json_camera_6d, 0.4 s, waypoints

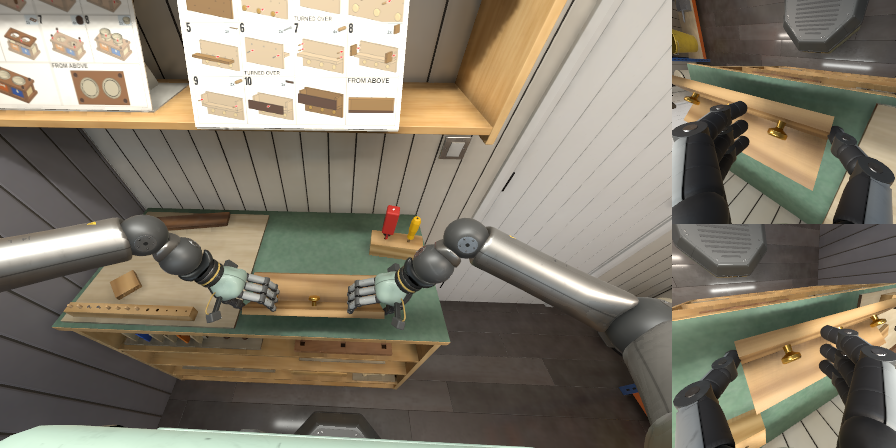R 85 214 642, -47 58 67, -88 -34 -32, 92, tips 0 -60 144, 23 49 146, 0 50 147, -23 50 147. L -207 207 648, 47 61 64, -88 30 37, 93, tips 0 60 144, 23 -50 147, 0 -50 147, -23 -49 146. Base. Head 2 47. Camera 1641, 0 -68 -73
{"right": {"position": [0.085, 0.214, 0.642], "rotation": [-0.044, 0.738, -0.674, -0.883, -0.344, -0.319], "gripper": 0.092, "thumb": [0.000, -0.060, 0.144], "index": [0.023, 0.049, 0.146], "middle": [0.000, 0.050, 0.147], "ring": [-0.023, 0.050, 0.147]}, "left": {"position": [-0.207, 0.207, 0.648], "rotation": [-0.034, 0.737, -0.675, -0.881, 0.296, 0.368], "gripper": 0.093, "thumb": [0.000, 0.060, 0.144], "index": [0.023, -0.050, 0.147], "middle": [0.000, -0.050, 0.147], "ring": [-0.023, -0.049, 0.146]}, "base": [0.000, 0.000, 0.000], "head": [0.040, 0.820]}

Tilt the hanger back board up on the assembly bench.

{"right": {"position": [0.073, 0.157, 0.655], "rotation": [-0.040, 0.736, -0.676, -0.862, -0.367, -0.349], "gripper": 0.075, "thumb": [0.000, -0.018, 0.140], "index": [0.023, 0.049, 0.146], "middle": [0.000, 0.049, 0.147], "ring": [-0.023, 0.050, 0.147]}, "left": {"position": [-0.192, 0.149, 0.661], "rotation": [-0.049, 0.739, -0.672, -0.862, 0.309, 0.402], "gripper": 0.076, "thumb": [0.000, 0.018, 0.140], "index": [0.023, -0.050, 0.147], "middle": [0.000, -0.050, 0.147], "ring": [-0.023, -0.050, 0.146]}, "base": [0.000, 0.000, 0.000], "head": [0.038, 0.820]}
